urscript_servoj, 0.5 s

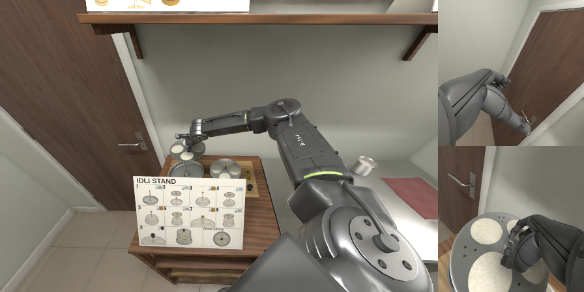R joints 96 44 -116 84 59 -42 89, 658 -239 1125, 10 27 -96, 92 -39 -1, 8, tips 14 24 91, 18 52 92, 6 38 53, -9 36 47, -18 35 43. L joints 134 56 -94 130 58 -81 153, 498 148 1523, 73 -56 -40, -62 -78 -3, 81, tips 13 10 103, 18 -89 104, 3 -89 105, -11 -90 102, -24 -88 86. Torso joints 925. Base. Head -35 40. Camera 125 -49 1605, 62 -44 -65, -58 -82 0
servoj([1.6723, 0.7650, -2.0277, 1.4699, 1.0343, -0.7401, 1.5510]) # right
rq_move(228) # right
set_thumb([0.014, 0.024, 0.091]) # right
set_index([0.018, 0.052, 0.092]) # right
set_middle([0.006, 0.038, 0.053]) # right
set_ring([-0.009, 0.036, 0.047]) # right
set_little([-0.018, 0.035, 0.043]) # right
servoj([2.3362, 0.9732, -1.6454, 2.2761, 1.0207, -1.4123, 2.6619]) # left
rq_move(0) # left
set_thumb([0.013, 0.010, 0.103]) # left
set_index([0.018, -0.089, 0.104]) # left
set_middle([0.003, -0.089, 0.105]) # left
set_ring([-0.011, -0.090, 0.102]) # left
set_little([-0.024, -0.088, 0.086]) # left
set_torso([0.925])
set_base([0.000, 0.000, 0.0000])
set_head([-0.6155, 0.7009])

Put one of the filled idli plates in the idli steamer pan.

servoj([1.6514, 0.6559, -2.0184, 1.3749, 1.0422, -0.7440, 1.5840]) # right
rq_move(255) # right
set_thumb([0.017, 0.038, 0.084]) # right
set_index([0.018, 0.037, 0.083]) # right
set_middle([0.006, 0.038, 0.052]) # right
servoj([2.3354, 0.9761, -1.6457, 2.2815, 1.0187, -1.4119, 2.6642]) # left
set_torso([0.926])
set_base([0.000, 0.000, 0.0004])
